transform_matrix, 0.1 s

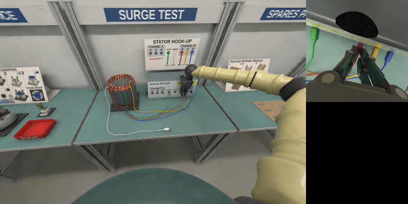R 821 -312 77, 17 0 -99, 4 -100 1, 13. Camera 131 -6 629, 73 -4 -68, -6 -100 0
matrix: 0.985 0.042 0.168 0.821 0.043 -0.999 -0.002 -0.312 0.168 0.009 -0.986 0.077; gripper: 0.013

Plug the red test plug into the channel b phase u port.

matrix: 0.983 0.041 0.179 0.830 0.042 -0.999 -0.002 -0.312 0.178 0.010 -0.984 0.076; gripper: 0.000
